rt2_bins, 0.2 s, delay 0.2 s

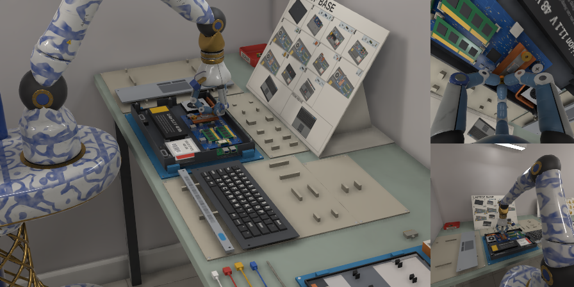R 491 19 24, 0 1 -100, -17 99 1, 9, tips 0 -13 132, 11 6 132, -11 6 132. Base. Camera -69 -1615 832, 29 84 -46, 94 -34 -3

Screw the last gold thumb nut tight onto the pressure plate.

0 128 128 128 126 128 41 255 128 128 128 128 128 128 128 128 128 128 128 128
